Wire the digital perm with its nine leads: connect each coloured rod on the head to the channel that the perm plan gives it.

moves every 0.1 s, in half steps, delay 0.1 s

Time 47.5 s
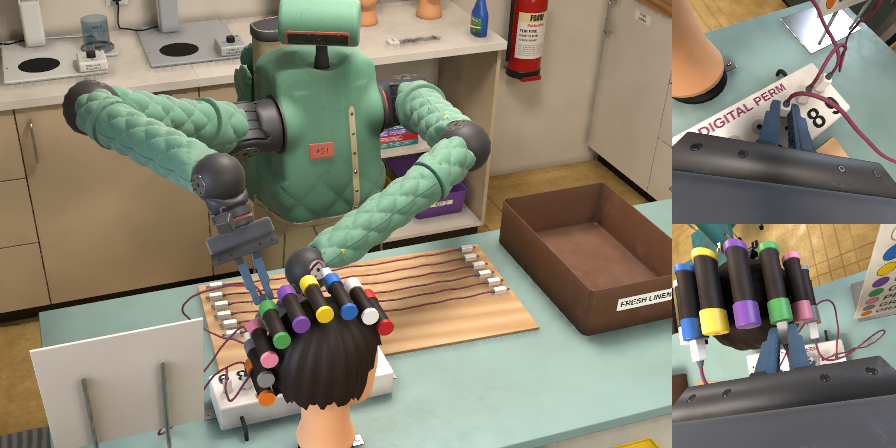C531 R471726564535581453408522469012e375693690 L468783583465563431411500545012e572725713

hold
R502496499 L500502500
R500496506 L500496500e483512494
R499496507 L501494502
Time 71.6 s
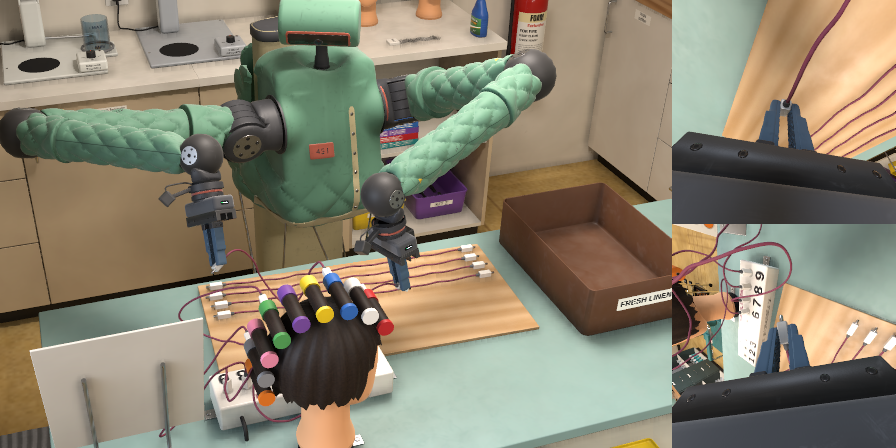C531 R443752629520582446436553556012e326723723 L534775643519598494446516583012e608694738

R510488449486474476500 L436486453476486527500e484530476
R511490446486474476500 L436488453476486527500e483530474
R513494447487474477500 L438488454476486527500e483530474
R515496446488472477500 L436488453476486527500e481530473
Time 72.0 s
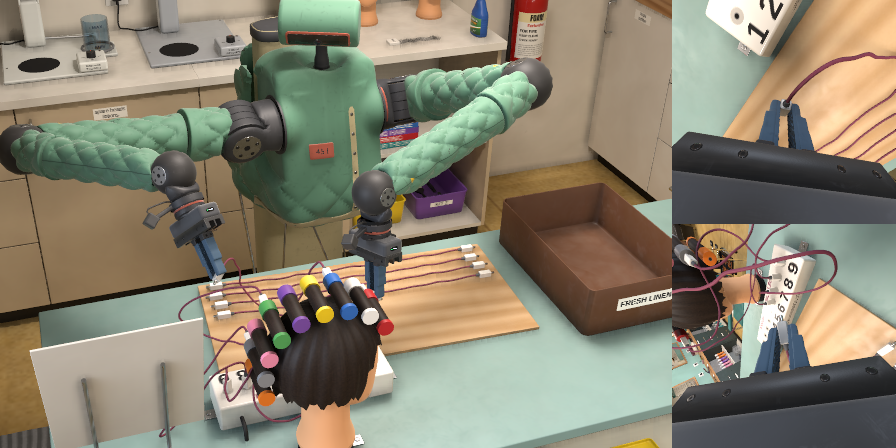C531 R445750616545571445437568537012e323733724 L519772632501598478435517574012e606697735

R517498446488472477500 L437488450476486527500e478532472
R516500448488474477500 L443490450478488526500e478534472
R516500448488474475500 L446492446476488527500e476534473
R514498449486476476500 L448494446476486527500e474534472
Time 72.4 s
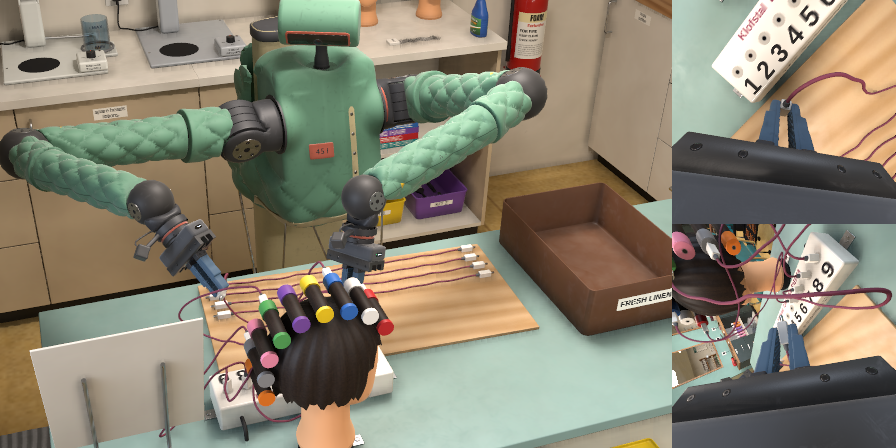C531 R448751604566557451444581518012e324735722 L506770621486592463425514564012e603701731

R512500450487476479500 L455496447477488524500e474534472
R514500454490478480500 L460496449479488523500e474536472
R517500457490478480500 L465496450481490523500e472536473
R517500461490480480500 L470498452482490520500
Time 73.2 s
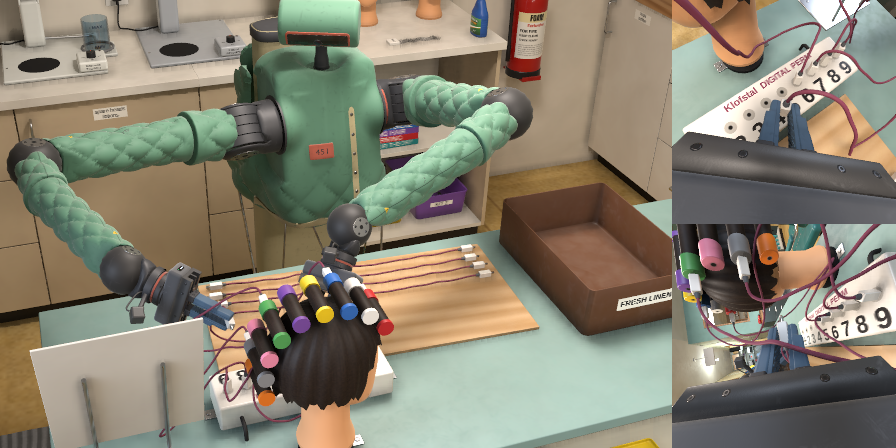C531 R453752585590529468467594492012e334734709 L490771599469572438413504549012e595710724

R530498467e549472455 L487500467489494511500
R527500470e547474457 L485502469492496507500
R520500479e540480465 L488498475
R516498487 L489496483
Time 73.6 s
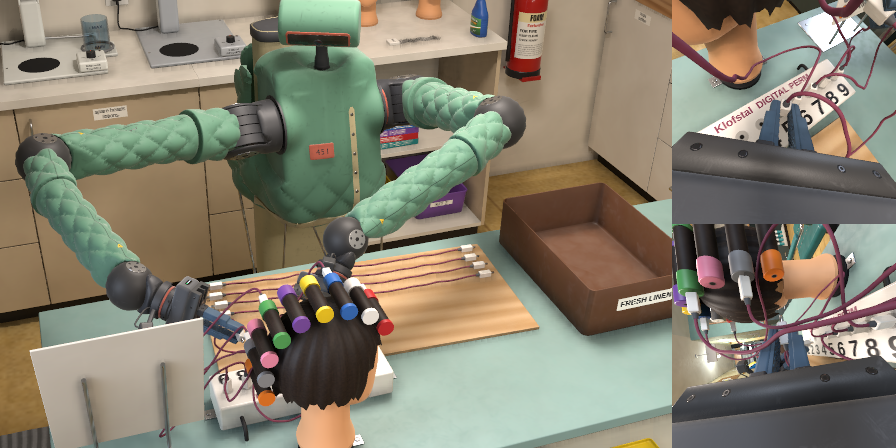C531 R459753576592527470469595490012e341728702 L486771590465565432411500545012e591714721

R507496495
R503494501 L499498503
hold
hold
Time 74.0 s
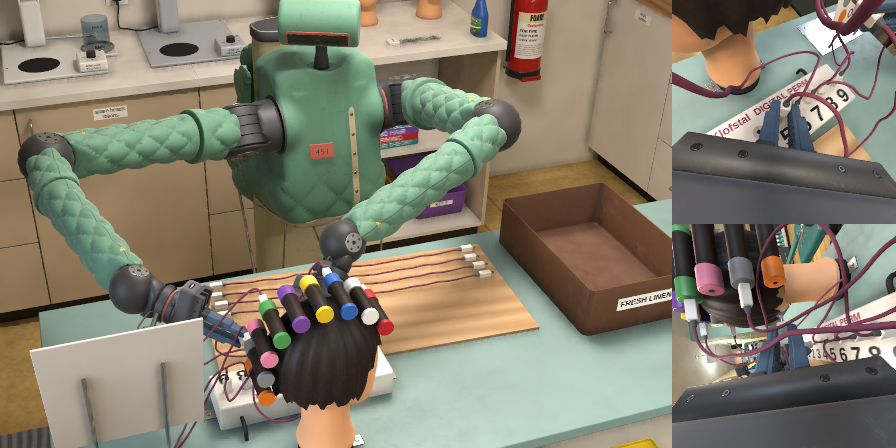C531 R460754574592527470469595490012e344726699 L485771589466564432411500545012e589715720

hold
hold
L501496504
hold
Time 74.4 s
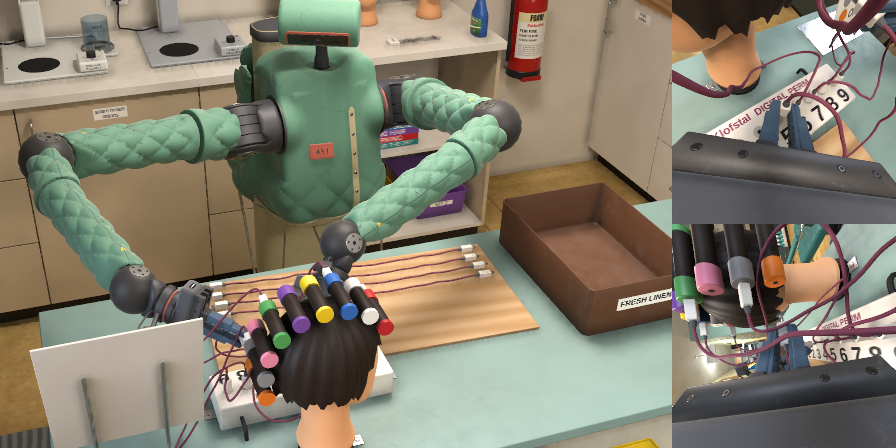C531 R460754574592527470469595490012e344726699 L485772589465564432411500545012e589715720

hold
hold
hold
R506496489e530492473 L501510504
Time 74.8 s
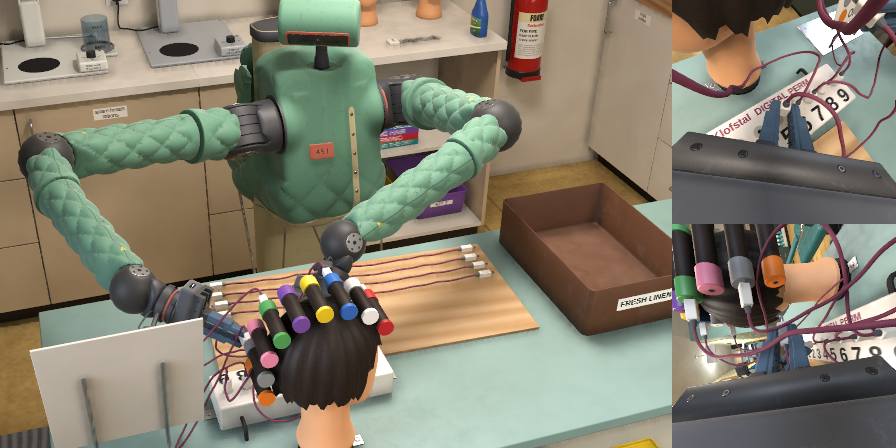C531 R460754574592527470469595490012e344726699 L485771589465564432411500545012e589715720

R510498472e545482462 L501524502
R514498466e550486458 L501532502
R513498467e546496460 L501528502
R511496474e540498466 L500522504
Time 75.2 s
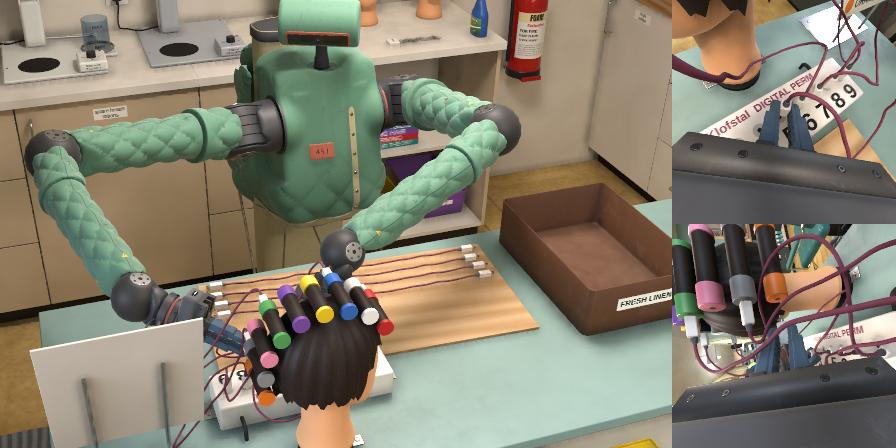C531 R462754568592527470469595490012e349723696 L485777588465564432411500545012e588717719

R509494479e539494469 L500516504
R507494484e536494472 L500514506
R506494489e533494476 L501510504
R506496493e528500478
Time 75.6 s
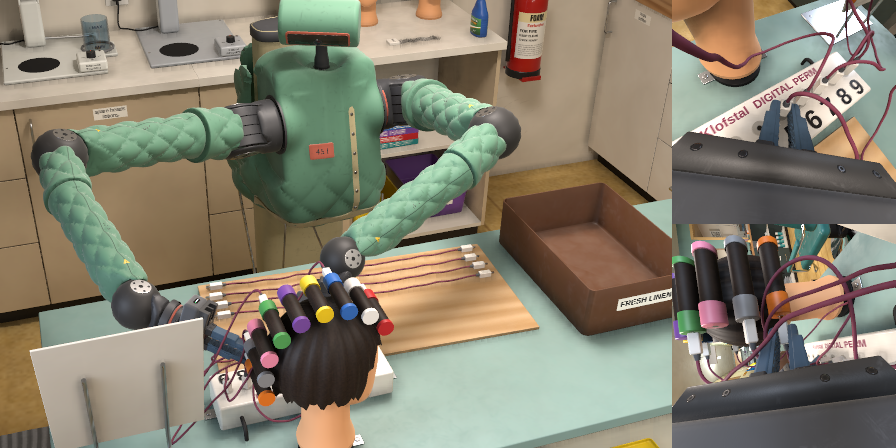C531 R464754563592527470469595490012e354720692 L485781588466564431411500545012e588719719

Re522504480 L500506504
hold
hold
hold
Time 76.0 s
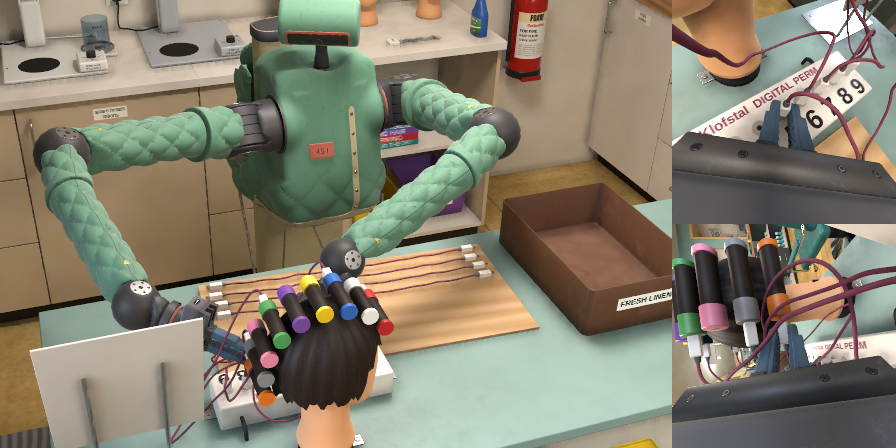C531 R464754563592527471469595490012e355719691 L485781588466564431411500545012e588719718

R507496491 L500512504
R509496485 L500518504
R509496485 L500518504
hold
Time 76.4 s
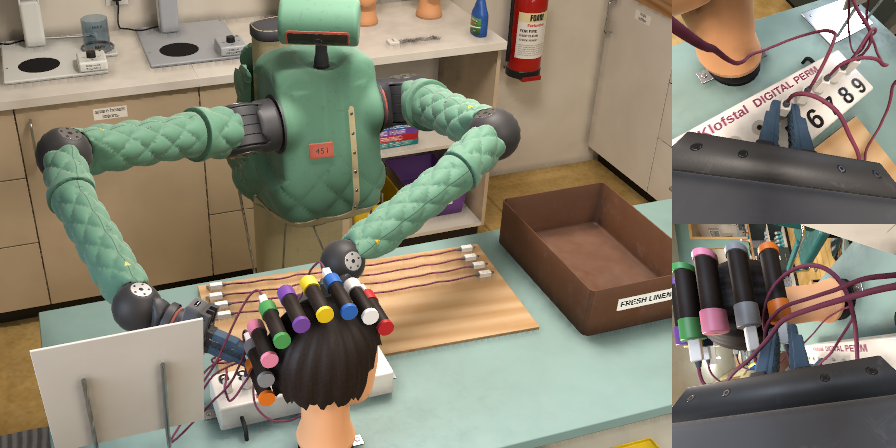C531 R464754561592527471469595490012e357719690 L485782588465563431411500545012e588720718

hold
hold
hold
hold
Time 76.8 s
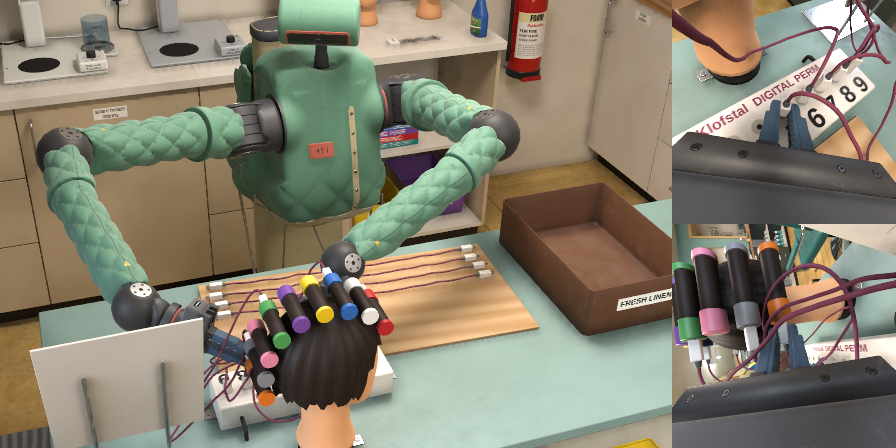C531 R464754561592527471469595490012e357719690 L485783588465563431411500545012e588721718

hold
R503496501 L500500504
R502496506 L500494504
R501496508 L500492504
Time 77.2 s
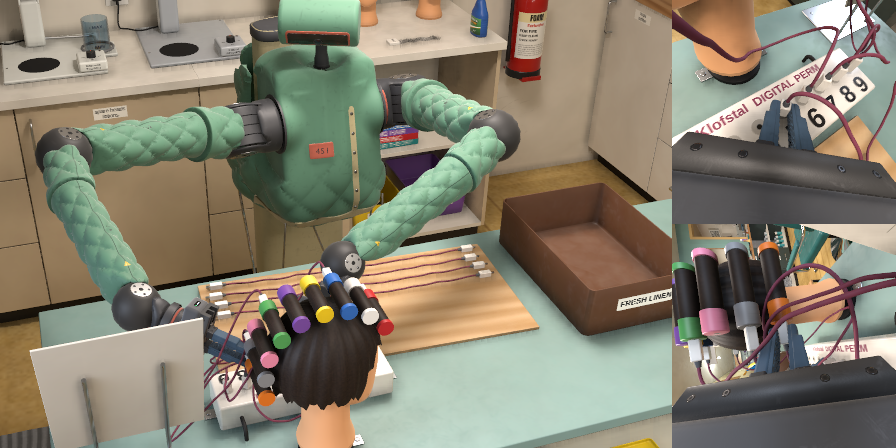C531 R464754561592527471469595490012e357719690 L485783588465564431411500545012e588721718

R501496508500500500500
hold
hold
R503496507500500500511 L501492504498500501511
hold
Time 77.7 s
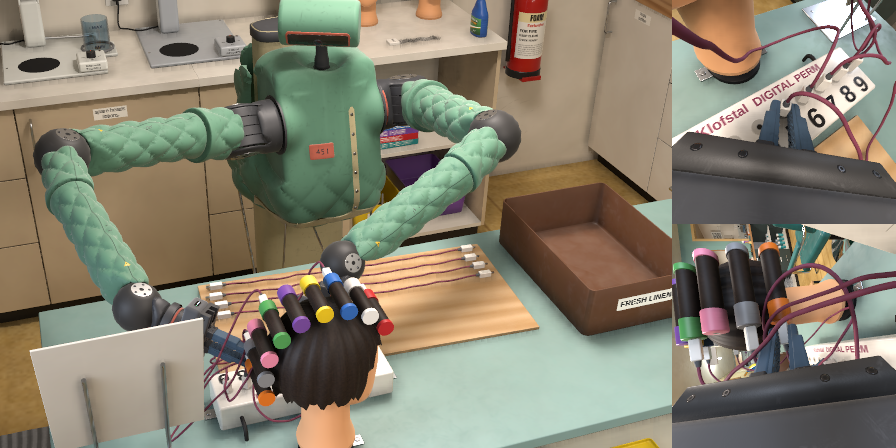C531 R464754562592526470470595490012e356719691 L485783588466565432411500545012e588720718

hold
hold
R490492506 L505492513
R473488513 L513480527e506494504
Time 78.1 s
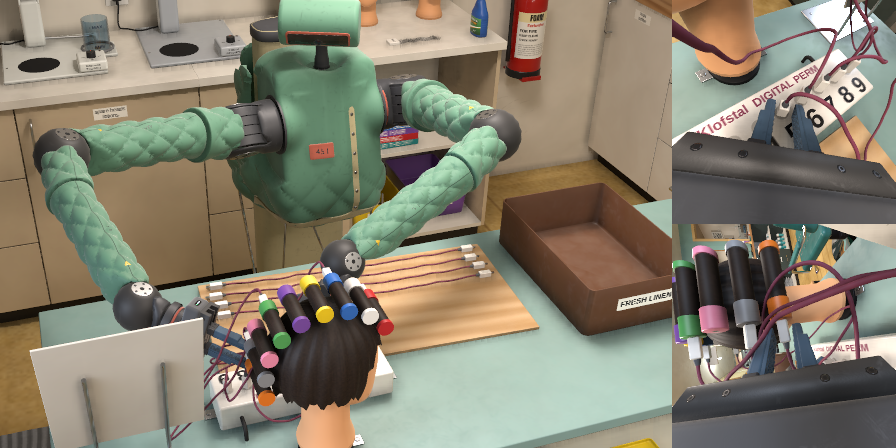C531 R464754562592526470470595490022e355720691 L485782588465564432411500545023e589720718

R458484530501502502500 L520472544504502494500
R453482549502504506500 L522474556513508484500
R457484558504510511500e460492540 L527480562519512477500
R472494559509518518500e466484539 L532488563522514474500
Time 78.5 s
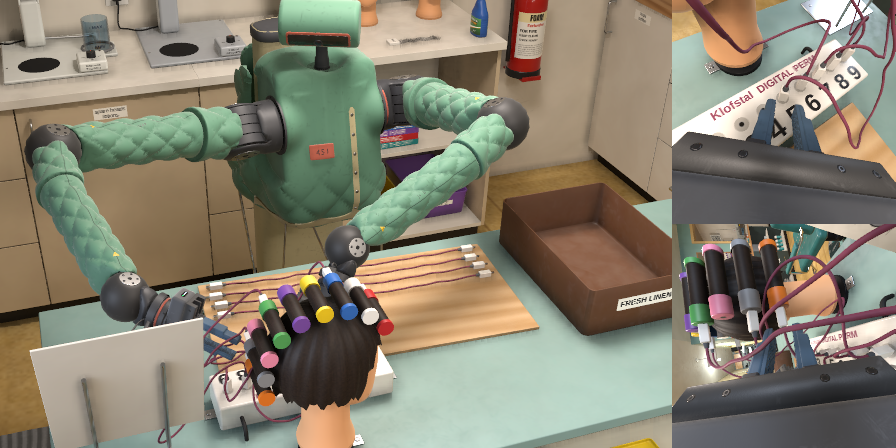C531 R456752568591528469468594491022e348719698 L488778596467569435412503547023e593713722

R483500554513524521500e476474536 L532494563524514475500
R489500552512524523500e486462534 L533496560523512476500
R489500552511522522500e494452533 L530496559521512477500
R487500553511522522500e504438531 L532496558522512474500
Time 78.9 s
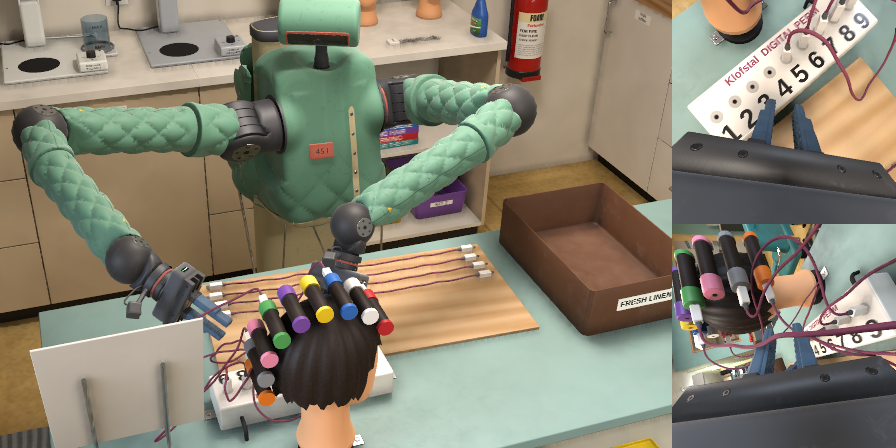C531 R452752579580543458454589504023e340713709 L496777609476583450418510557023e598708726

R486498555511524522500e515422531 L534496557522512474500
R486498557512524523500e534392536 L538496558522514474500
R486500562512526523500e557368540 L545498559524514473500
R484498562512526525500e570368539 L549498558526514472500
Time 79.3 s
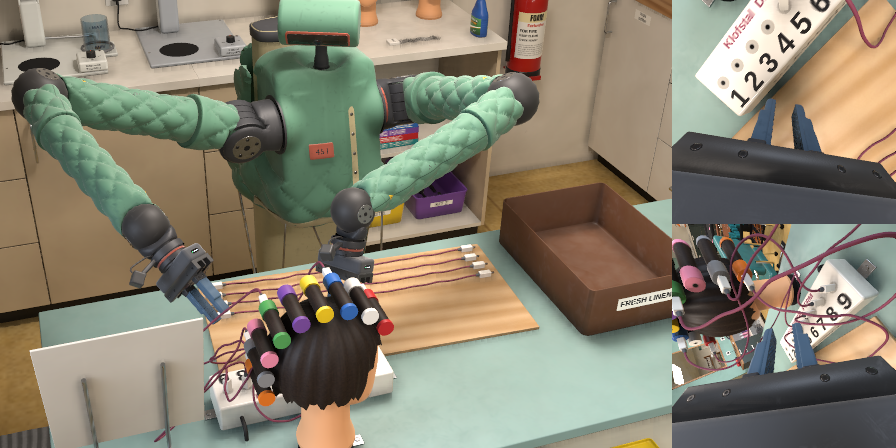C531 R448753590564558449444580520023e341693720 L503776621489593465427516566023e599702729

R482500563514526524500e578380538 L549498558526514472500
R482500563514528524500e583392534 L548498556525514471500
R482502563514528524500e585404530 L550498555525516471500
R484502562514526524500e583418525 L551498553524514473500
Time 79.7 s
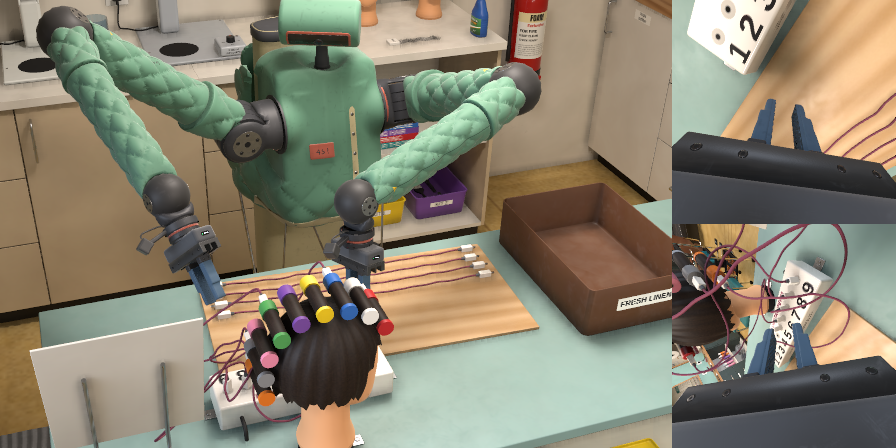C531 R444753604541572444437567539023e356665733 L514777633506598482438517576023e599698731

R483502565514526524500e575434521 L553500552526514472500
R486502568512528525500e565448517 L556500553525514471500
R488506567512526525500e551466508 L555498551525514471500
R491508568514526524500e542476498 L556498553525516471500
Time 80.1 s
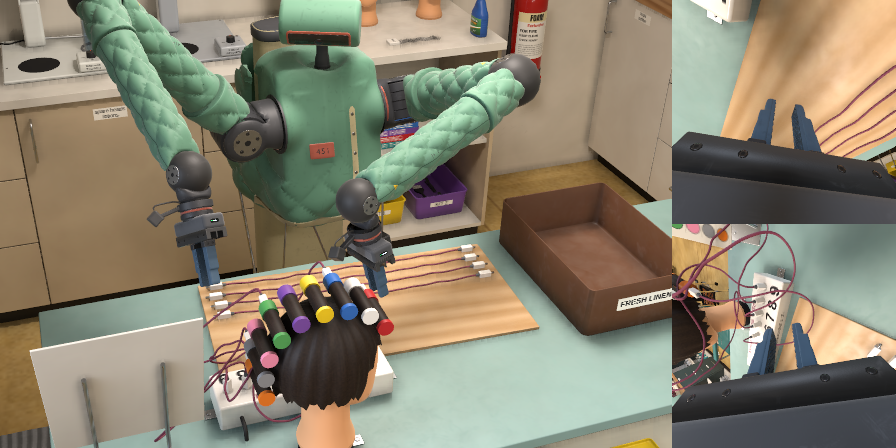C531 R440754617517582446437551558023e372648743 L525777644524597498450515585023e598693733

R492508566513526523500e530488488 L553500552523514471500
R495512567514528524500e521498477 L555500551525514471500
R500518565514526524500e516508465 L552498550525514471500
R506526562514526524500e521512451 L555498551523514471500
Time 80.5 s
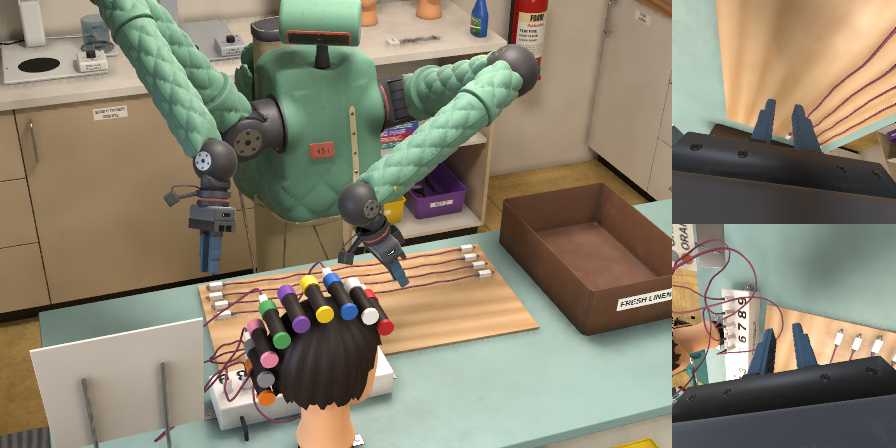C531 R438757631491588453442534574023e378643746 L537777655545589510463508592023e597689735

R511532558512528525500e528514437 L558500554522514474500
R518536549512528525500e537520420 L568500563515508483500
R524542538513526523500e545528409 L576500571506502493500
R526546533513526523500e550534400 L584502576
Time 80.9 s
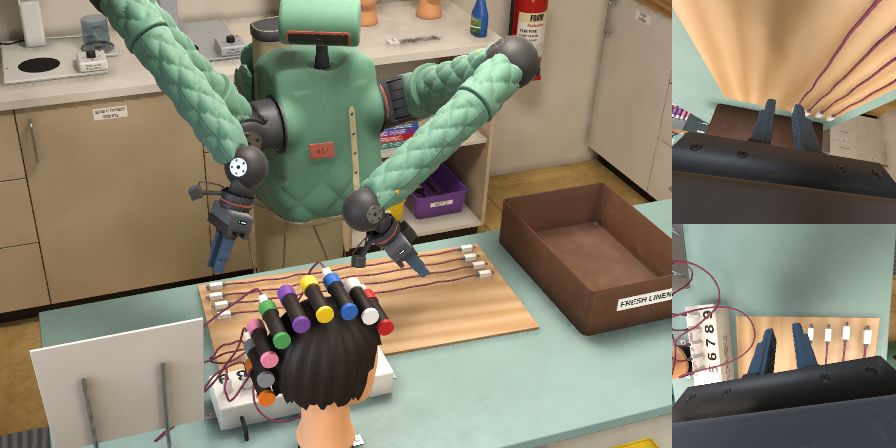C531 R439764643467588465454517587023e382645737 L550778666561577517472500596023e600685739

R523548530513526523500e551542396 L586506575
R521550526512522519500e531554399 L578516566502500499500
R518554523508516514500e509568404 L569524554
R512552514e493570419 L554526538
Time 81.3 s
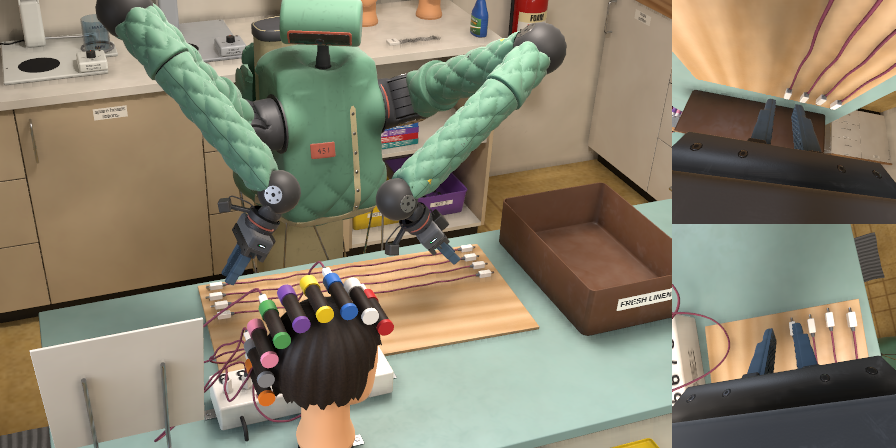C531 R444775649448583481470503595023e390652719 L568780681561577518472500596023e616682751

R509548511501502502500e486566432 L544526528
R506536509e487556447 L531522518
R504524505e492544460 L522518513
R503510503e500528472 L512510508
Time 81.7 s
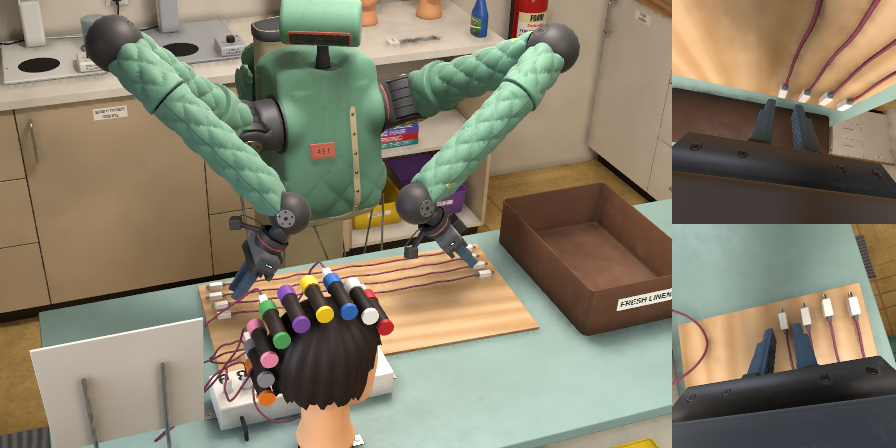C531 R446786651445582484473500596023e385665706 L578786687562577518472500596023e623684756

R501502504
hold
hold
hold
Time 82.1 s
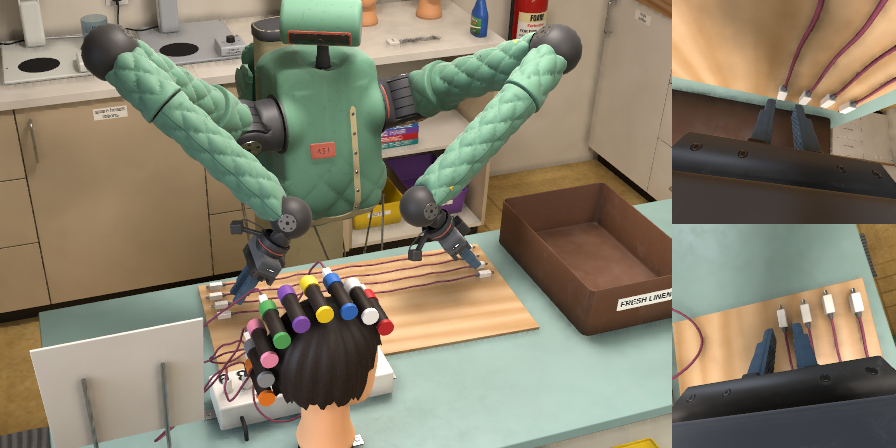C531 R447787651445582484473500596023e384668704 L579788688562577518472500596023e625685756

hold
hold
R501496502
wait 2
R490516497e490536474 L513514506
R479534491e465564462 L525532507500502500500
R475538491e459574463 L528536506
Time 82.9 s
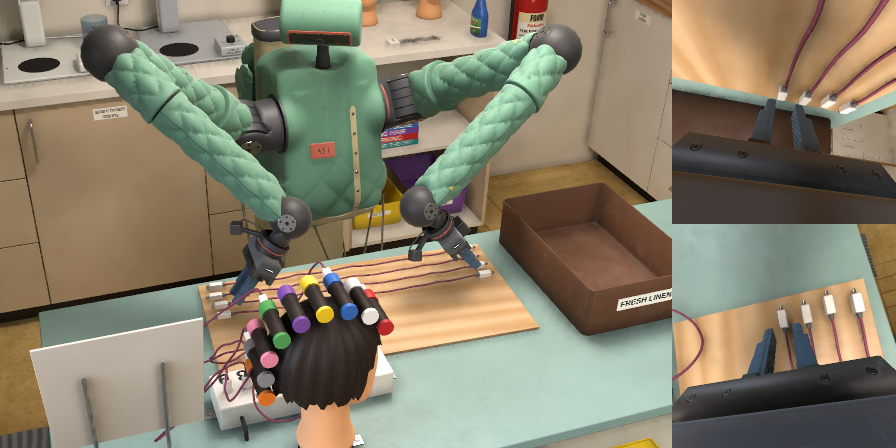C531 R446789651445582484473500596023e382670703 L580789688562577518472500596023e625685756

R478530494e461568468 L525528507
R485520500500500500500e478548477 L519520510
R490510502 L514512507498500501500
R497502503 L509504505
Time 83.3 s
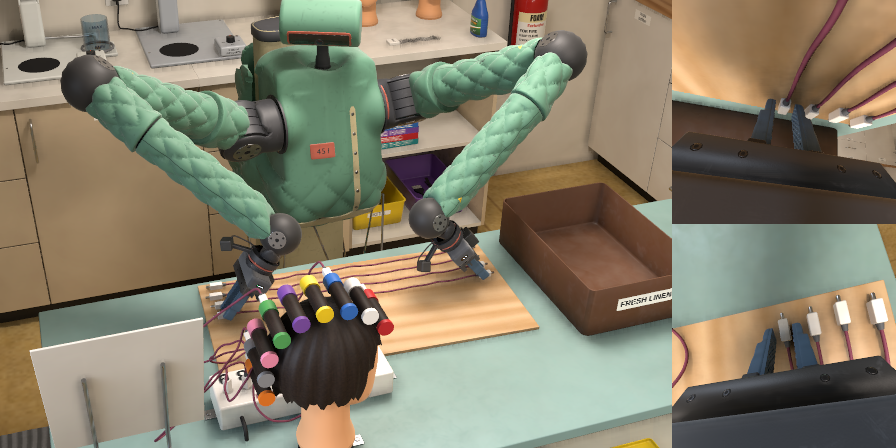C531 R441796648445582485473500596023e373683698 L585796689562576518473499596023e628689756

hold
hold
R500498500500500500477 L501500502500500500477
hold
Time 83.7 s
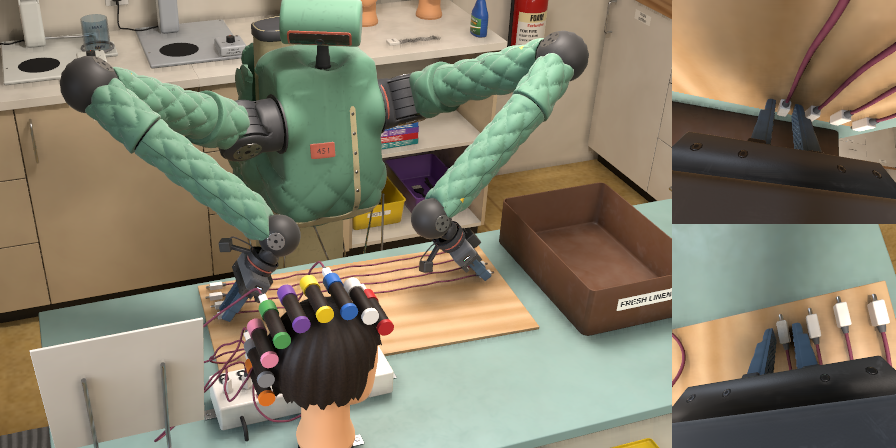C531 R441797649445582485473500596022e372683698 L586797689562577517473500596023e629689757

hold
hold
hold
hold
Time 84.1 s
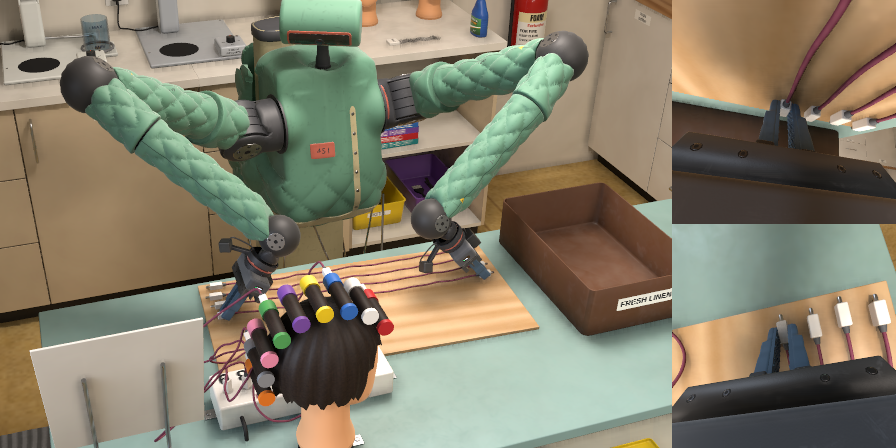C531 R441797648445582485473500596012e372683698 L586797689562577517473500596012e629689756

R504480505 L489482500
R511460506 L476462494
R519436510500498500500 L460440486
R525418514500492500500 L445432475e451478474
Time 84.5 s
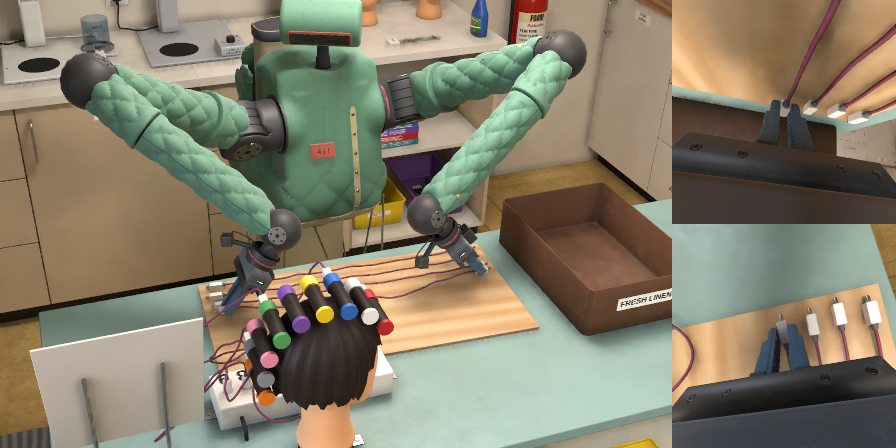C531 R442792649445582485473500596012e372682700 L582792688562577517473500596012e628688756

R523408514500482500500 L430440461e436484459
R518402512500470500500 L420454446498500501500e431498446
R510404509500466500500 L427472441491496510500e453514454
R509402505497466499500 L434482438484490519500e475522465
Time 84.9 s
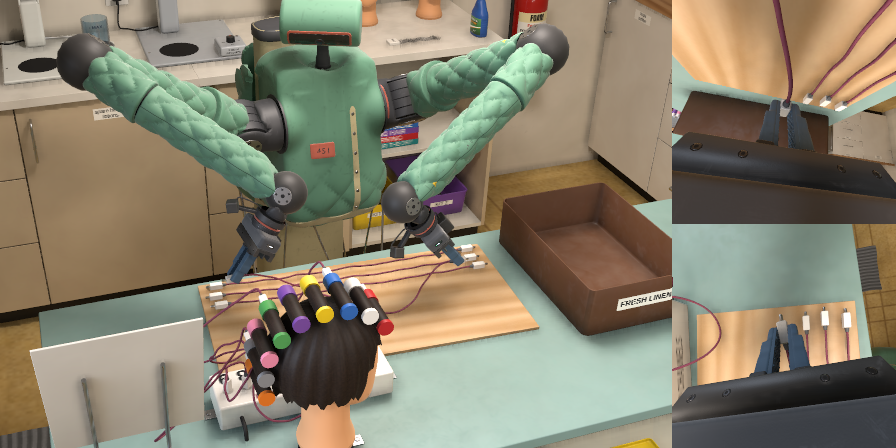C531 R447772651449582476457500590012e369675708 L567780678561578517472501596012e616683750

R506404504497466499500 L442486441478486526500e489528472
R503402503500464500500 L443486443476486527500e495528476
R501398502500464500500 L440484442475486529500e495530476
R499400498500464500500 L437486441475486529500e495530476
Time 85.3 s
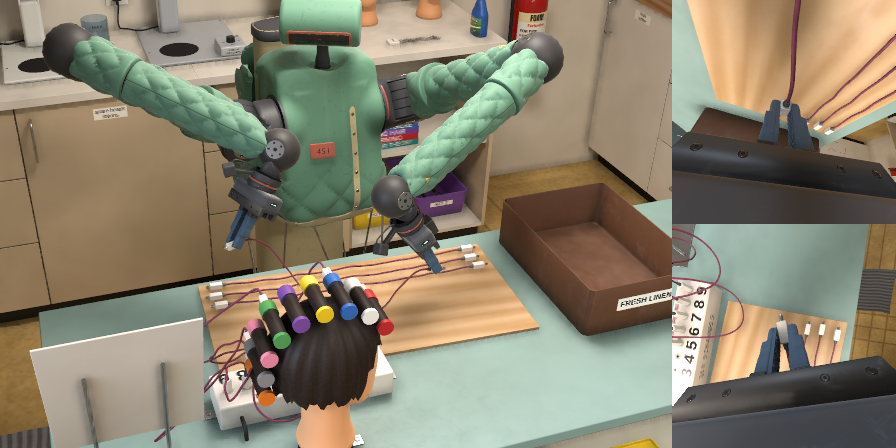C531 R448752651458583463435501576012e360673719 L553777665544589510462509592012e613686746

R501404493498464501500 L437486441475486529500e494532474
R507406486497464499500 L439486440474486528500e492530475
R516412476499466498500 L443488443476486527500e493530477
R522418463500466500500 L443488445477486529500e493530477
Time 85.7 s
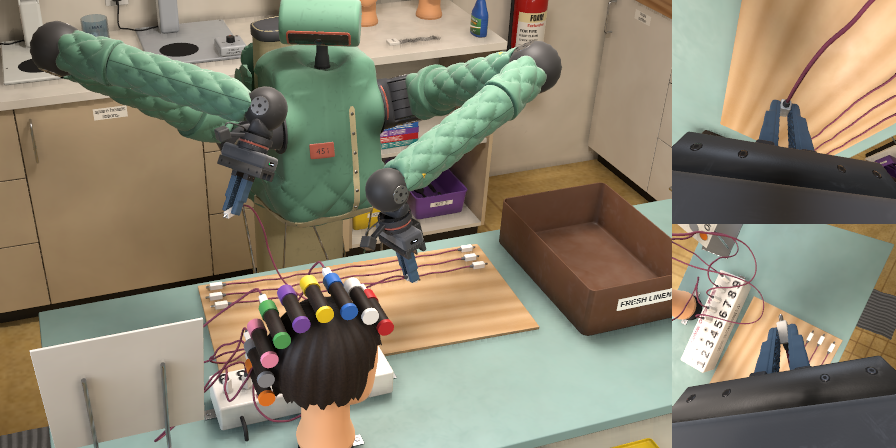C531 R448734649468582453418502558012e351675727 L541775653527596499451515586012e612690742

R530430451498464501500 L445486443475484529500e495530478
R535442443497464499500 L443486445475484529500e493532477
R541454436499466498500 L443488445475486529500e491530478
R543466431499466498500 L441486444474486528500
